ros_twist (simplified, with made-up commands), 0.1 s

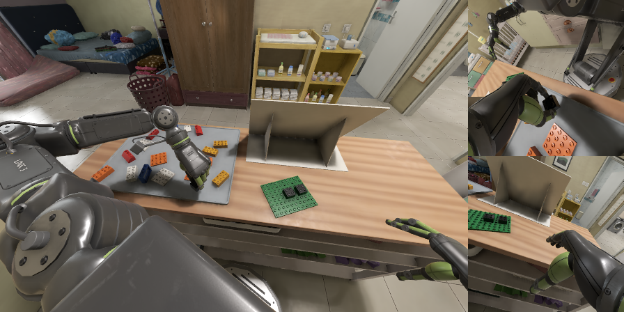R 390 -241 73, 15 39 -91, 91 31 29, 96, tips 15 -12 123, 21 106 124, 4 106 125, -13 107 122, -28 104 102. L 262 309 67, 1 0 -100, 16 99 0, 14, tips 19 -26 124, 18 -66 125, 7 -44 66, -10 -41 58, -21 -40 53. Base. Head 33 47. Camera 85 45 510, 57 38 -73, 55 -84 0

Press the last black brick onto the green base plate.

right_twist: {linear: {x: 0.003, y: -0.001, z: -0.002}, angular: {x: 0.00, y: 0.00, z: 0.00}}
right_gripper: {position: 0.096}
right_thumb: {thumb_x: 0.000, thumb_y: 0.000, thumb_z: 0.000}
right_index: {index_x: 0.000, index_y: 0.000, index_z: 0.000}
right_middle: {middle_x: 0.000, middle_y: 0.000, middle_z: 0.000}
right_ring: {ring_x: 0.000, ring_y: 0.000, ring_z: 0.000}
right_little: {little_x: 0.000, little_y: 0.000, little_z: 0.000}
left_twist: {linear: {x: 0.125, y: -0.236, z: 0.010}, angular: {x: 0.01, y: 0.02, z: -0.53}}
left_gripper: {position: 0.000}
left_thumb: {thumb_x: 0.000, thumb_y: 0.000, thumb_z: 0.000}
left_index: {index_x: 0.000, index_y: 0.000, index_z: 0.000}
left_middle: {middle_x: 0.000, middle_y: 0.000, middle_z: 0.000}
left_ring: {ring_x: 0.000, ring_y: 0.000, ring_z: 0.000}
left_little: {little_x: 0.000, little_y: 0.000, little_z: 0.000}
cmd_vel: {linear: {x: 0.000, y: 0.000}, angular: {z: 0.00}}
head: {pan: 0.00, tilt: 0.00}
